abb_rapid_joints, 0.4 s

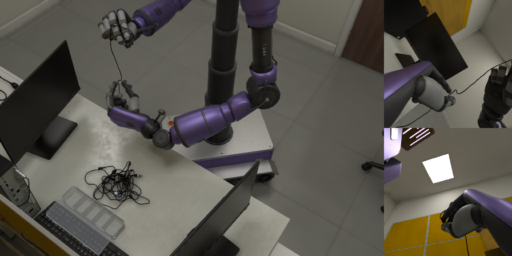R joints 4 3 -38 88 -31 52 79, 490 205 1233, -3 100 9, 40 -7 91, 1, tips 27 66 217, 41 94 220, 11 93 218, -18 74 98, -39 73 89. L joints -12 12 0 80 125 -59 -26, 543 197 975, 4 -99 14, -100 -4 0, 3, tips 26 -61 218, 27 -103 220, 11 -76 130, -17 -70 116, -38 -69 104. Torso joints 765. Camera 471 1529 2286, -12 -62 -78, -98 17 2
T_ROB_R: MoveAbsJ [4.1,3.3,-38.3,88.2,-31.1,51.7,78.5], vmax, fine, tool0;
T_ROB_R: g_MoveTo 0.9;
T_ROB_R: Set_thumb [26.7,66.3,217.5];
T_ROB_R: Set_index [41.2,93.6,219.6];
T_ROB_R: Set_middle [10.7,93.1,218.1];
T_ROB_R: Set_ring [-18.0,74.4,98.4];
T_ROB_R: Set_little [-38.9,73.3,89.0];
T_ROB_L: MoveAbsJ [-12.0,12.1,0.1,80.1,125.5,-59.2,-26.2], vmax, fine, tool0;
T_ROB_L: g_MoveTo 2.9;
T_ROB_L: Set_thumb [26.4,-60.8,217.8];
T_ROB_L: Set_index [27.5,-103.4,219.6];
T_ROB_L: Set_middle [10.9,-76.5,129.6];
T_ROB_L: Set_ring [-17.3,-70.0,115.8];
T_ROB_L: Set_little [-37.5,-68.7,103.8];
Set_torso [765.1];

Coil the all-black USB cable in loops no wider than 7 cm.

T_ROB_R: g_MoveTo 0.0;
T_ROB_R: Set_thumb [28.7,92.9,207.8];
T_ROB_R: Set_index [38.6,80.2,214.5];
T_ROB_R: Set_middle [10.0,84.2,213.4];
T_ROB_R: Set_ring [-18.3,74.8,98.3];
T_ROB_R: Set_little [-37.7,72.6,89.0];
T_ROB_L: MoveAbsJ [-12.1,11.9,-0.1,80.5,125.3,-58.9,-26.0], vmax, fine, tool0;
T_ROB_L: Set_thumb [26.4,-60.2,217.3];
T_ROB_L: Set_index [27.3,-103.4,219.5];
T_ROB_L: Set_middle [10.8,-76.5,129.5];
T_ROB_L: Set_ring [-17.5,-69.9,115.0];
T_ROB_L: Set_little [-37.1,-68.7,104.2];
